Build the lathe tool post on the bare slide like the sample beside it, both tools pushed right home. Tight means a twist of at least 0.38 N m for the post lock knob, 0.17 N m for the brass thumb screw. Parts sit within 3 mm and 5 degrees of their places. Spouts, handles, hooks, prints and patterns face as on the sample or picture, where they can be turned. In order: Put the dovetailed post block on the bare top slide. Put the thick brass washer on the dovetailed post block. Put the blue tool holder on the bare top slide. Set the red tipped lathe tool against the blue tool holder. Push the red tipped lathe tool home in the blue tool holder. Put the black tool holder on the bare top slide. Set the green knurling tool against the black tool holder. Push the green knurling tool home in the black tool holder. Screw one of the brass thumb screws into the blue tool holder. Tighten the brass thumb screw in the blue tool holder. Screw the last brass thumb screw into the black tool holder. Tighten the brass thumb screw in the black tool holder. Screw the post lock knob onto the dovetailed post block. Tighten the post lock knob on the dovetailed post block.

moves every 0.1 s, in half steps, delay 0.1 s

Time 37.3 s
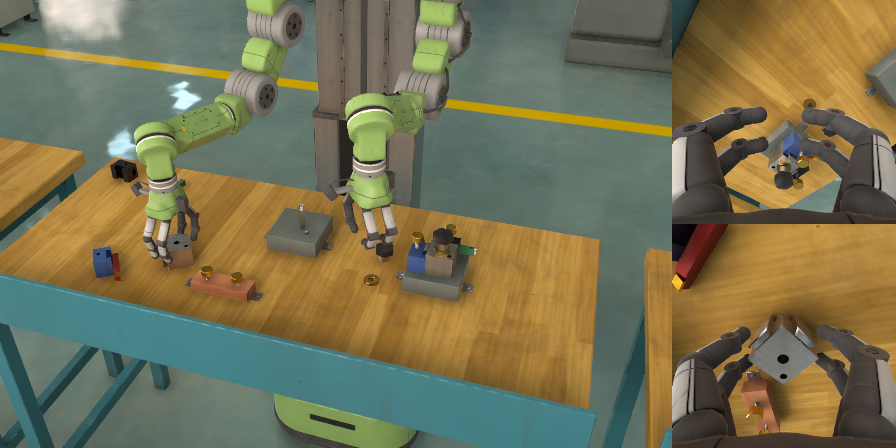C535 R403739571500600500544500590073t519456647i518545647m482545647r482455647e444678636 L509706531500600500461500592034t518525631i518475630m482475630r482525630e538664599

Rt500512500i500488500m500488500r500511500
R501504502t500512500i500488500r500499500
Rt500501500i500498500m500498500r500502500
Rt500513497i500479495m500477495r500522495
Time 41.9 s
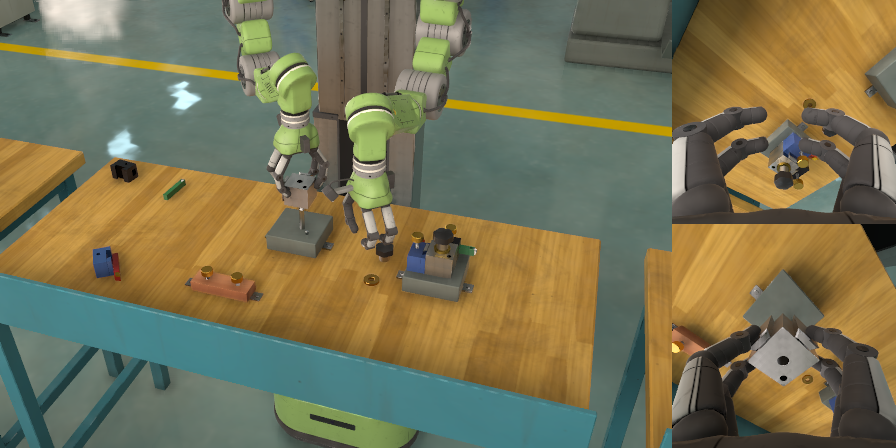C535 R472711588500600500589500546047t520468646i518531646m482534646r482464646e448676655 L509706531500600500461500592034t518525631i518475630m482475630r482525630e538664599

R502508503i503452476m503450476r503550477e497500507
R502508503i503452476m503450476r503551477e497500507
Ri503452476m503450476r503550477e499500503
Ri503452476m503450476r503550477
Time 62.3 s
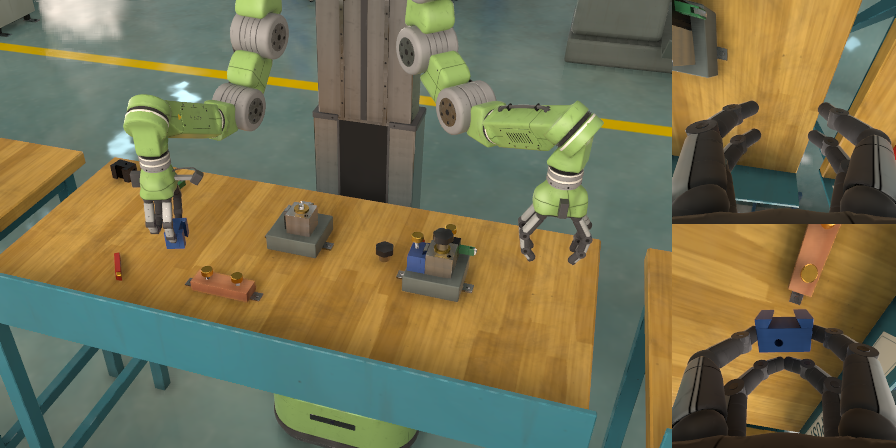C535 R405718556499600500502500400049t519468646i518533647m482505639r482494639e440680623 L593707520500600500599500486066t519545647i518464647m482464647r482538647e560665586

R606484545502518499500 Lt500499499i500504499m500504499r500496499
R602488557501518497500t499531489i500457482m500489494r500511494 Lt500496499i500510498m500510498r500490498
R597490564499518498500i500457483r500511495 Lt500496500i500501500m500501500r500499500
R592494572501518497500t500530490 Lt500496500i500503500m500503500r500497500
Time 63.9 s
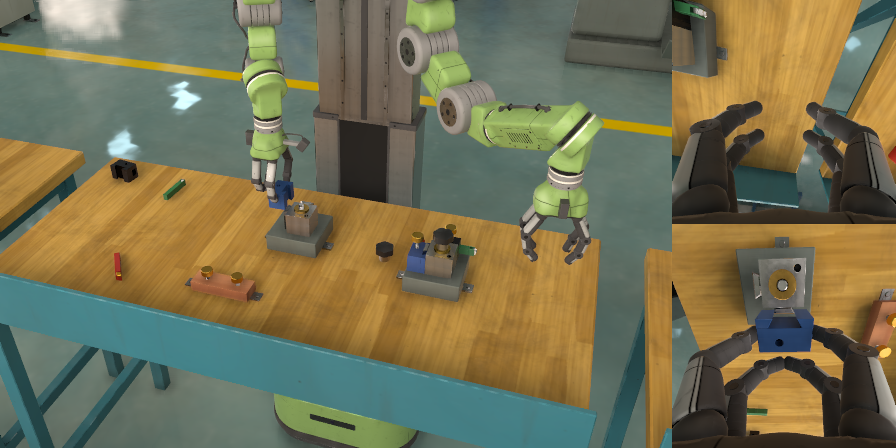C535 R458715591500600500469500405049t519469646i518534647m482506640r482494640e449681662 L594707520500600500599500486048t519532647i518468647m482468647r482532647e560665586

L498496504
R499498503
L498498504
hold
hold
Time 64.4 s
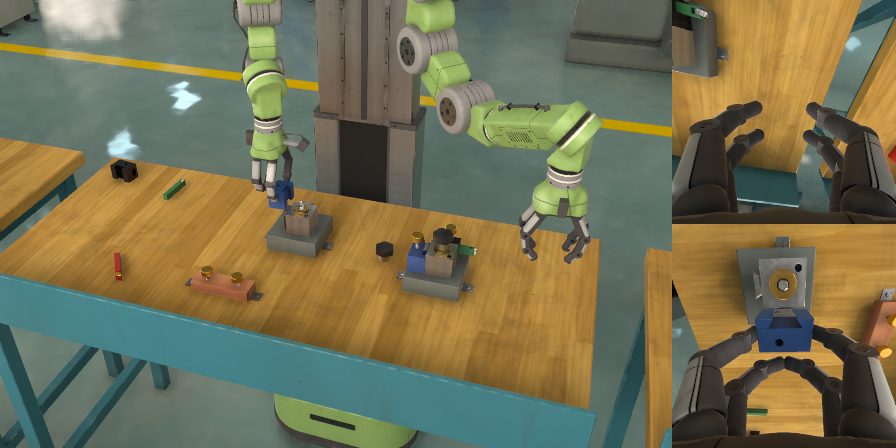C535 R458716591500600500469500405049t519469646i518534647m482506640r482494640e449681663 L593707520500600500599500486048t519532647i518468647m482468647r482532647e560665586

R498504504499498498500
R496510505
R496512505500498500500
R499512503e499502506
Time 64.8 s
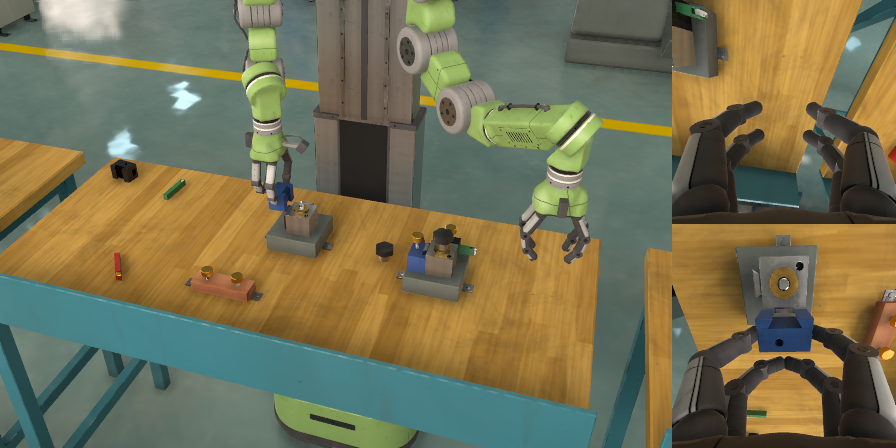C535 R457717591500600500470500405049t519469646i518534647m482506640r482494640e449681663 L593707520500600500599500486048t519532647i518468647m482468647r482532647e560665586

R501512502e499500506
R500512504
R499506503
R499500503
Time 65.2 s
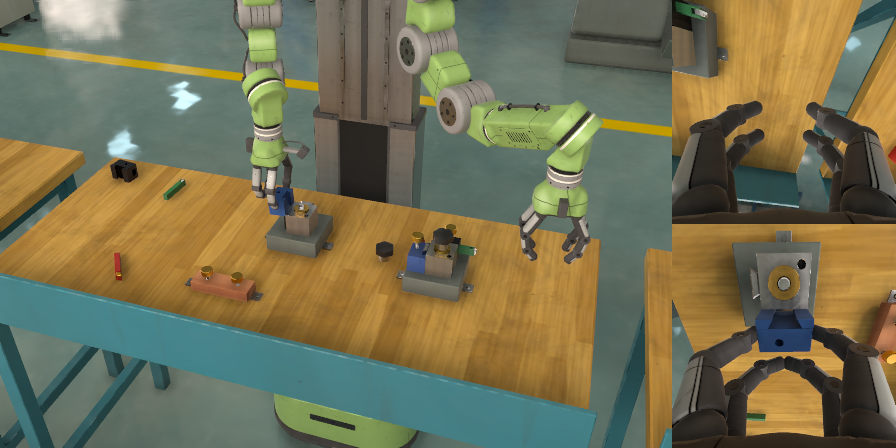C535 R457720591500600500470500405049t519469646i518534647m482506640r482494640e449682664 L593707520500600500599500486048t519532647i518468647m482468647r482532647e560665586

hold
hold
R499510503i501459484
R499524503i501459484
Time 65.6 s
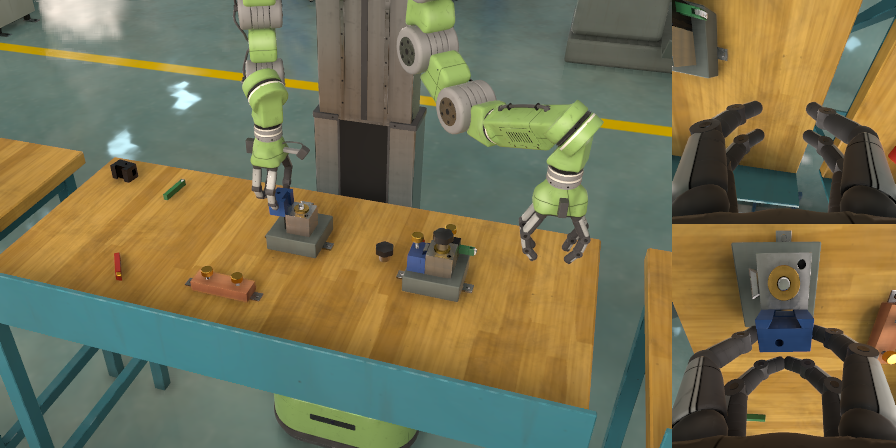C535 R457721591500600500470500405049t519469646i518534647m482506640r482494640e449682664 L593707520500600500599500486048t519532647i518468647m482468647r482532647e560665586

R499532503i501459484
R499534503i501459484
R499534503i501459484
R499528503i502459484
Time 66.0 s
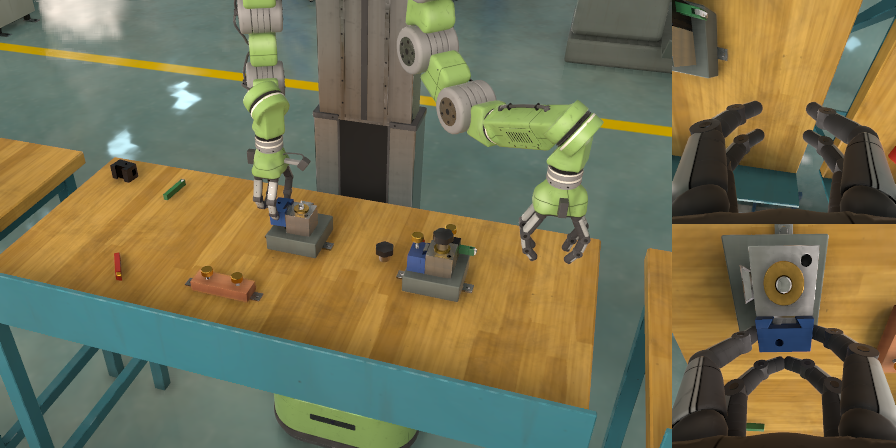C535 R457728591500600500470500405049t519469646i518534647m482506640r482494640e449684665 L593707520500600500599500486048t519532647i518468647m482468647r482532647e560665586

R499516503i502459484
Ri502459484
Ri502459484
Ri502459484
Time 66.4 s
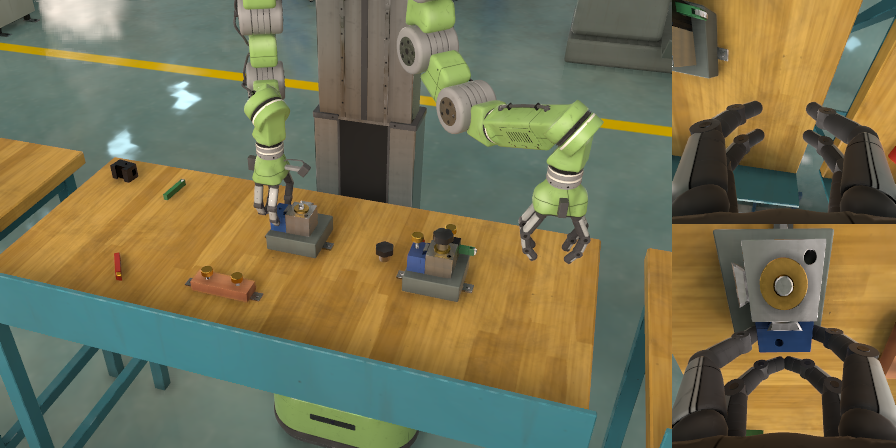C535 R457731591500600500470500405049t519468646i518534647m482506640r482494640e449685666 L593707520500600500599500486048t519532647i518468647m482468647r482532647e560665586

R499502503t499522494i501468490m500493497r500507497
R499500503t500508499i501489498m500498499r500502499
Rt500499500i500500501m500501500r500499500
Ri500501500m500501500r500499500
R499496503t500499500i500501500m500501500r500499500
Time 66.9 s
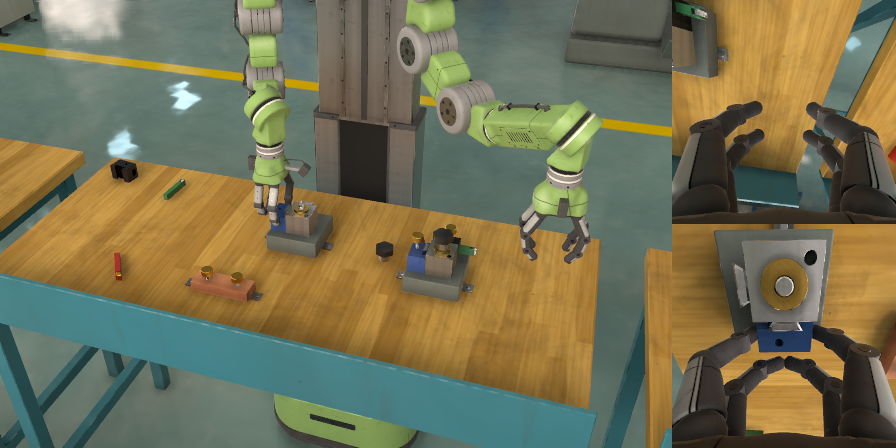C535 R457731591500600500470500405053t519467647i518536647m482507640r482493640e449685666 L593707520500600500599500486048t519532647i518468647m482468647r482532647e560665586

R499480503t500498500i500502500m500502500r500498500
R497462499500502500500t500495500i500505500m500509502r500491502
R492446491500508500500t500489500i500510500m500524505r500476505
R481440477500514500500i500509499m500529505r500471505
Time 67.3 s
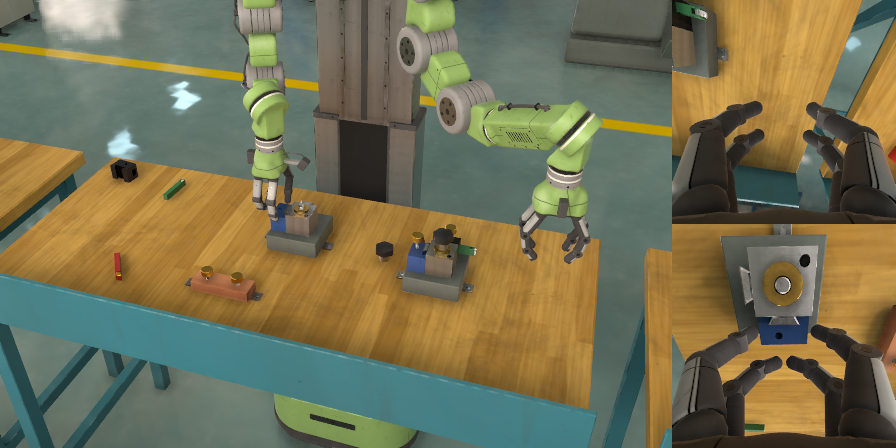C535 R457726591500600500469500405060t519463647i518539647m482512642r482487641e449684665 L593707520500600500599500486048t519532647i518468647m482468647r482532647e560665586

R461452453500520500500t500495500i500504500m500523504r500477504
R442472435500524500500t500501499i500499499m500514501r500486501
R428490427500528500500t500503500i500497500
R419502431500528500500i500497500r500497500
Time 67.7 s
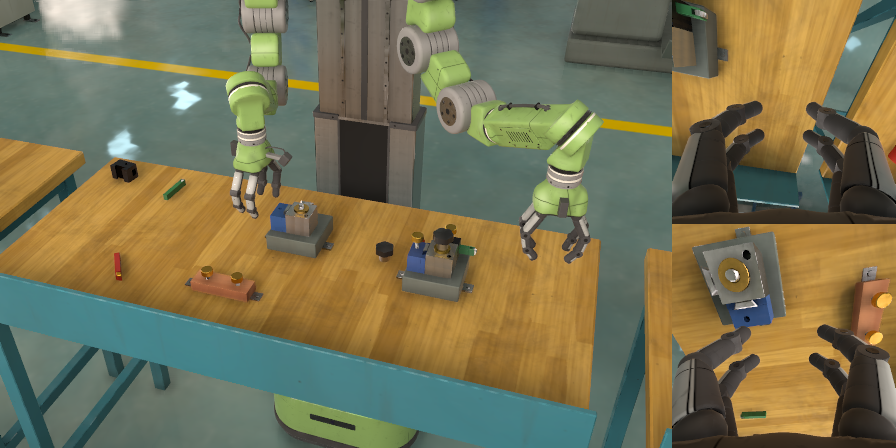C535 R450718582500600500457500410073t519456647i518545647m482538646r482462646e451682654 L593707520500600500599500486048t519532647i518468647m482468647r482532647e560665586

R412510439498528501500i500498500m500502500
R410516448499528503500
R408520454499528503500
R405522461498528501500r500499500e475478452
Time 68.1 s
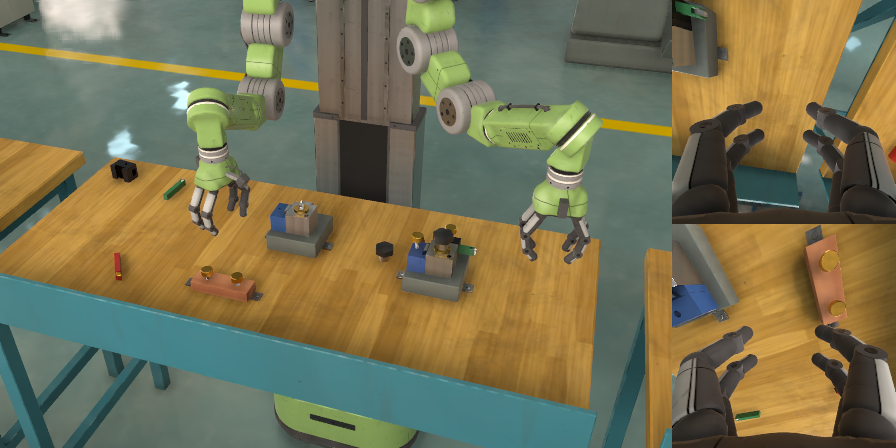C535 R430720567500600501437501422068t519458647i518542647m482542646r482459646e449683638 L593707520500600500599500486048t519532647i518468647m482468647r482532647e560665586

R402524467498528501500
R402526472498528501500
R399528478497526502500
R398528484497526502500
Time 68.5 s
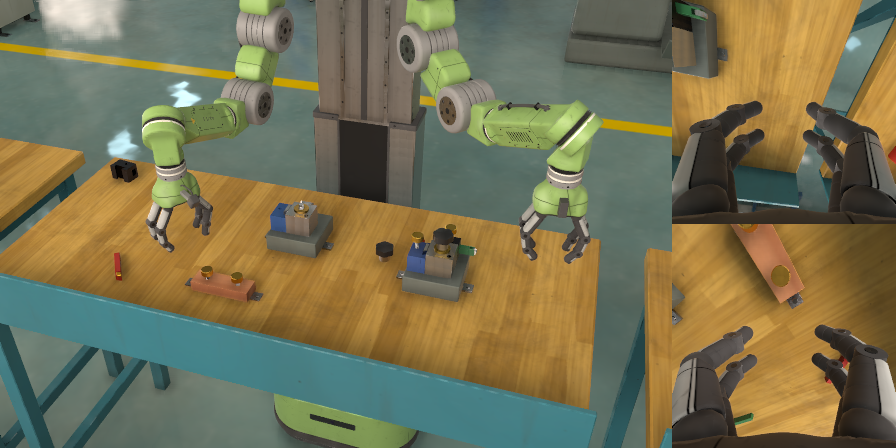C535 R409725560501600501423502437068t519458647i518542647m482542646r482458646e442680628 L593707520500600500599500486048t519532647i518468647m482468647r482532647e560665587

R398530491499528503500
R399530497499528503500
R402526502498526501500
R409524505498524501500
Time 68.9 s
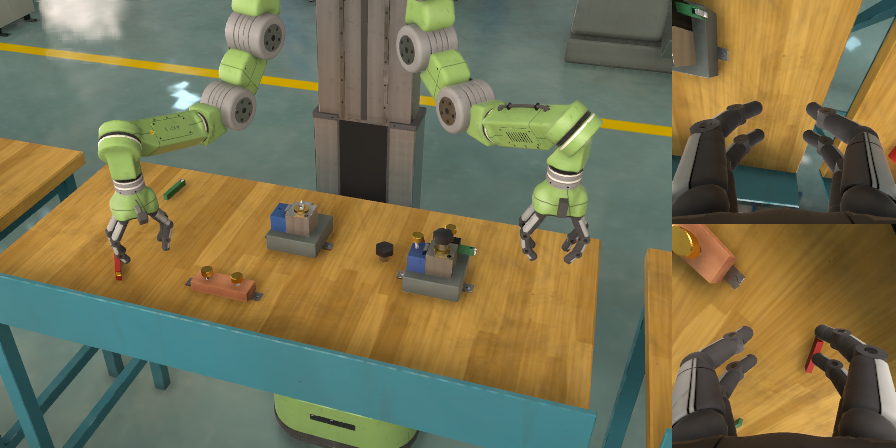C535 R387732558501600501412501453068t519458647i518542647m482542646r482458646e433679620 L593707520500600500599500486048t519532647i518468647m482468647r482532647e560665587

R427518508498516504500
R446510508
R473504505
hold
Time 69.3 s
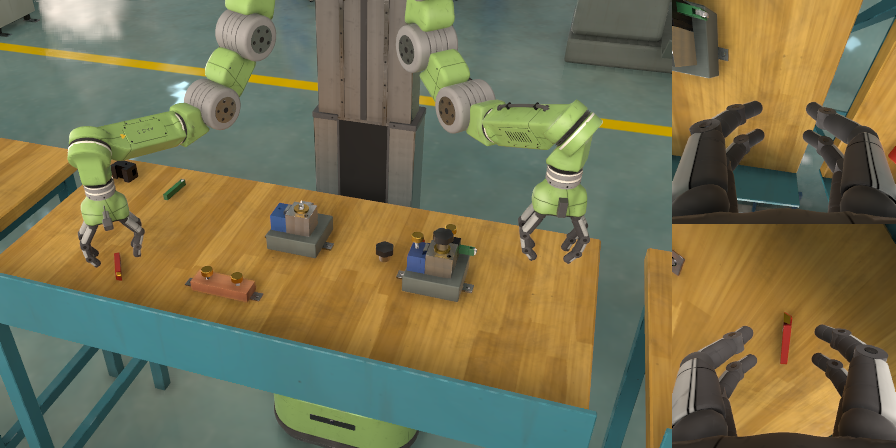C535 R374735559500600500408501462068t519458647i518542647m482542646r482458646e425676617 L593707520500600500599500486048t519532647i518468647m482468647r482532647e560665587

R501500502500500500500
hold
hold
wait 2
R503498501
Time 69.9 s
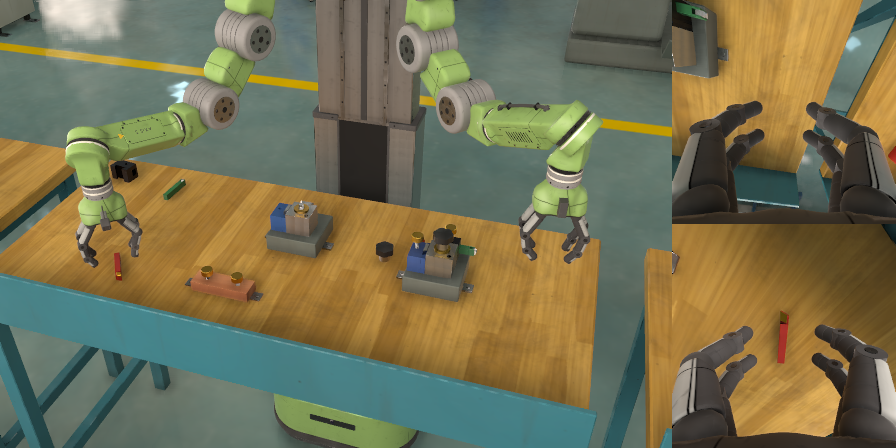C535 R373735559500600500408500462068t519458647i518542647m482542646r482458646e424676617 L593707520500600500599500486048t519532647i518468647m482468647r482532647e560665587

hold
hold
hold
R499508503t500506500i500494500m500494500r500506500 L501494502
R499522503t500511500i500489500m500489500r500511500
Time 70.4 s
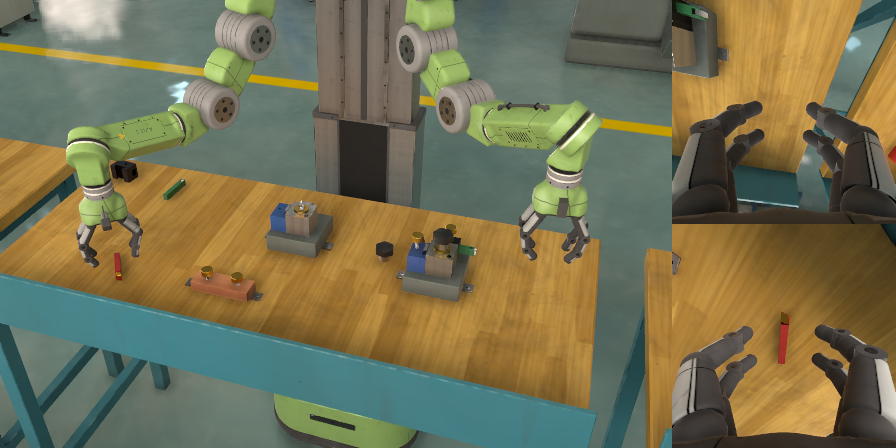C535 R373735559500600500408500462068t519458647i518542647m482542646r482458646e424676617 L593707520500600500599500486048t519532647i518468647m482468647r482532647e560665587

R499534503t500512500i500488500m500488500r500512500 L499496503
R501538502t500512500i500488500m500488500r500512500 L499498503
R501534502t500506500i500489500m500490500r500511500
R500526500t500506500i500495500m500495500r500505500
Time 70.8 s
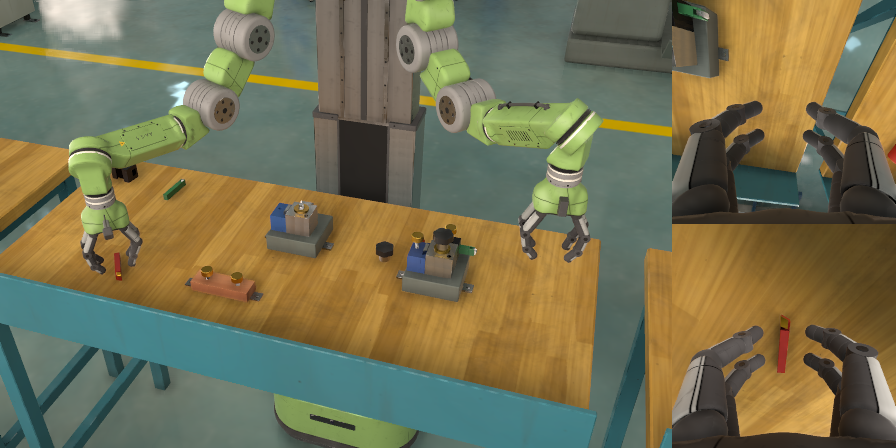C535 R373741559500600501408501462043t519472647i518530647m482530646r482470646e424676617 L593706520500600500599500486048t519532647i518468647m482468647r482532647e560664587

R499516503t500501500m500499500r500501500
Rt500508498i500491498m500492498r500508498
Rt500501500i500498500m500498500r500502500
Rt500505499i500493498m500494499r500506499
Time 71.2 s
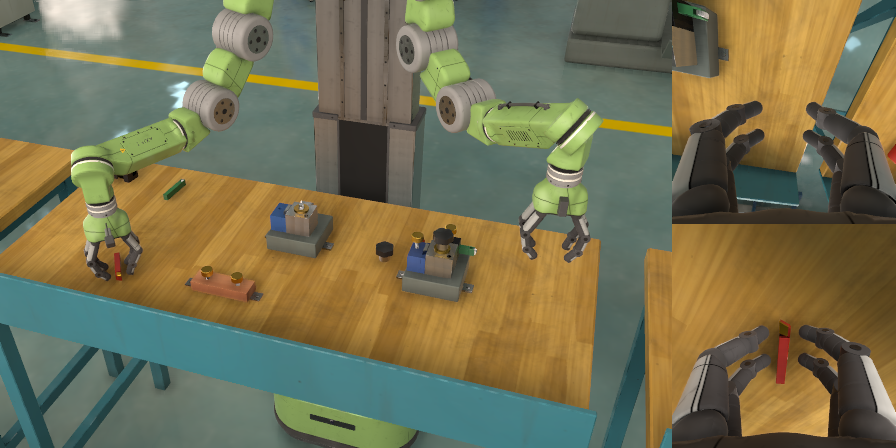C535 R373745559500600500408500462030t519477647i518523646m482523646r482477646e424677616 L593706520500600500599500486048t519532647i518468647m482468647r482532647e560664587

R501498502t500498501i500502501m500502501r500498501
hold
R501500502
R499502503
Ri500501500
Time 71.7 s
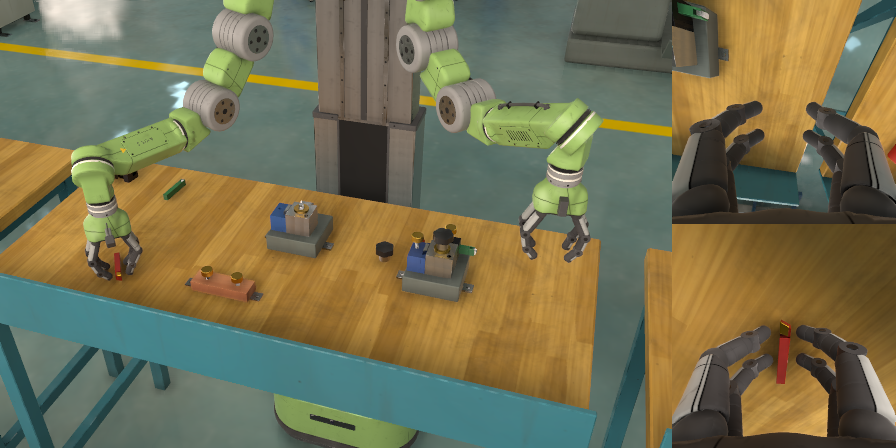C535 R373745559500600500408500462028t519478647i518522647m482522646r482478646e424677616 L593706520500600500599500486048t519532647i518468647m482468647r482532647e560664587

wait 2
R501500502t500506500i500494500m500495500r500505500
hold
Rt500506500
Rt500506500i500494500m500495500r500505500
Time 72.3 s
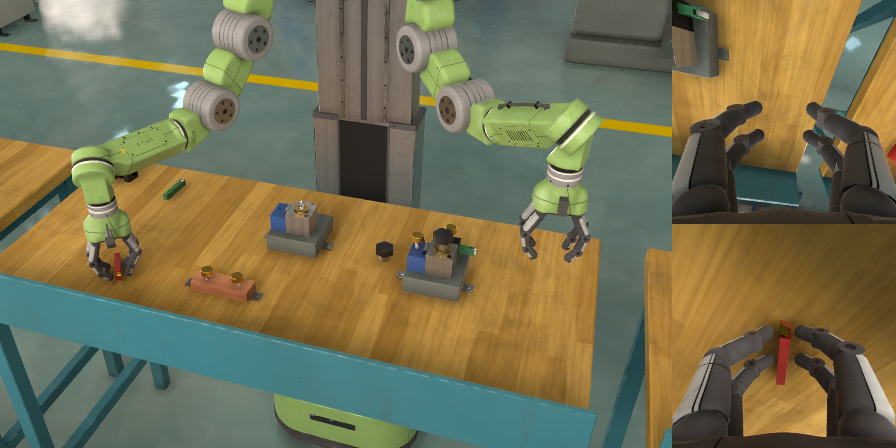C535 R373746559500600500408500462020t519482647i518519647m482519646r482481646e424677616 L593706520500600500599500486048t519532647i518468647m482468647r482532647e560664587

Rt500506500i500494500m500495500r500505500
Rt500505500i500494500m500495500r500505500
Rt500501500i500499500m500495500r500505500
Rt500502499i500497499m500499500r500501500
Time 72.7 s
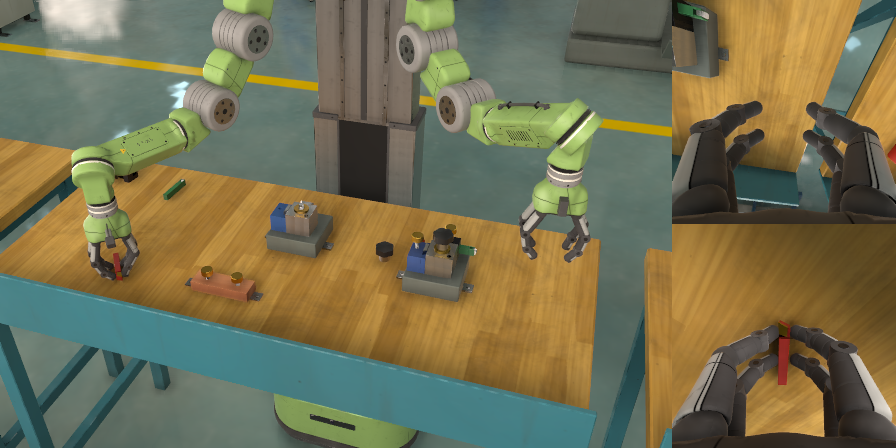C535 R373746559500600500408500462010t519488647i518514647m482515647r482485647e424677616 L593706520500600500599500486048t519532647i518468647m482468647r482532647e560664587

Rt500514494i500481491m500484493r500516493
Rt499523488i500468482m500472484r500528484
Rt499523487i500467481m500471483r500529483
Rt500519489i500471484m500475486r500525486
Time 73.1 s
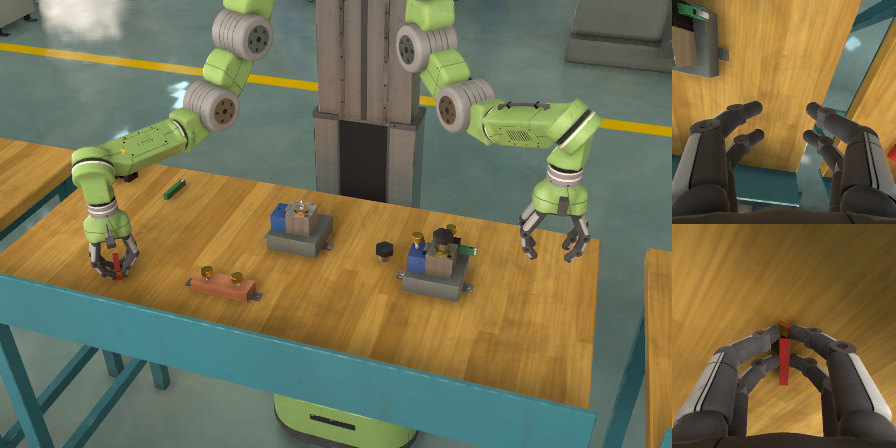C535 R373746559500600500408500462006t519490646i518512647m482511646r482489646e424677617 L593706520500600500599500486048t519532647i518468647m482468647r482532647e560664587

Rt500518491i500473486m500477488r500522489
R501498502t500517491m500478488
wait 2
R501478502500496500500
R503456501500488500500
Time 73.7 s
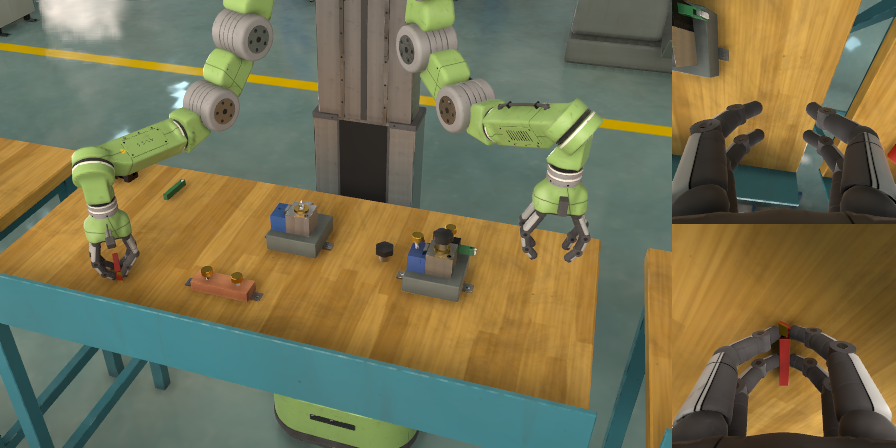C535 R373746559500600500408500462006t519490646i518512647m482511646r482489646e424677616 L593706520500600500599500486048t519532647i518468647m482468647r482532647e560664587

R512430500500474500500
R527416502500460500500
R548410501500452500500
R565416502502450499500t500518491i500472485m500477488r500523488
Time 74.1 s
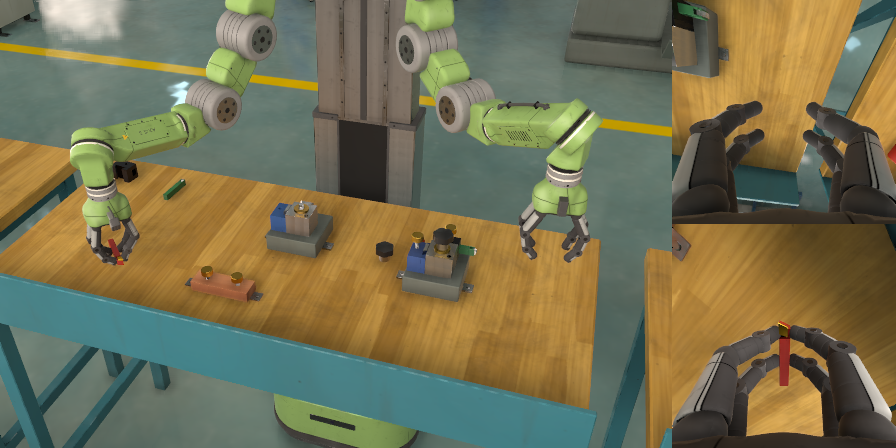C535 R375733559500600500416500446006t519490646i518512647m482511645r482489646e426676618 L593706520500600500599500486048t519532647i518468647m482468647r482532647e560664587

R579426502502448499500
R588436504502448499500
R595446509502448499500
R598454514501448497500e543476532
